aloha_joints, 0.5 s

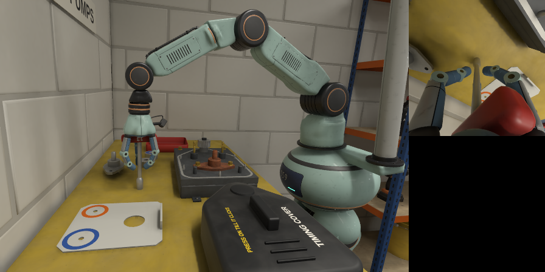R joints -6 47 68 -1 58 -95, 615 70 931, 0 0 -100, -20 98 0, 27, tips 0 -21 147, 18 10 147, -19 11 147. Torso joints 296. Base. Camera 555 743 1161, -19 -96 -21, -98 18 5
[-0.113, 0.826, 1.193, -0.018, 1.006, -1.650, 0.19, 0.000, -0.021, 0.147, 0.018, 0.010, 0.147, -0.019, 0.011, 0.147, 0.296, 0.000, 0.000, 0.000]

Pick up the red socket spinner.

[-0.113, 0.827, 1.194, -0.017, 1.006, -1.650, 0.00, 0.000, -0.001, 0.140, -0.004, -0.002, 0.138, 0.002, -0.002, 0.138, 0.296, 0.000, 0.000, 0.000]
